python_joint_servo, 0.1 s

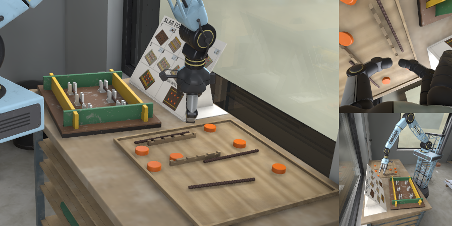R joints 12 45 4 103 9 26 -59, 747 -72 886, 11 10 -99, 72 67 15, 13, tips 0 -20 158, 30 122 160, 0 17 160, -30 125 157. Torso joints 570. Camera -492 -1058 1556, 70 60 -39, 67 -74 6
arm.servo_j([0.201, 0.793, 0.068, 1.799, 0.150, 0.462, -1.037])
arm.gripper.move(0.013)
arm.move_thumb(0.000, -0.020, 0.158)
arm.move_index(0.030, 0.122, 0.160)
arm.move_middle(0.000, 0.017, 0.160)
arm.move_ring(-0.030, 0.125, 0.157)
torso.move(0.570)

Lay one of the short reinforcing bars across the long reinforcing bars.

arm.servo_j([0.298, 0.822, 0.099, 1.749, 0.068, 0.526, -1.196])
arm.move_index(0.030, 0.126, 0.156)
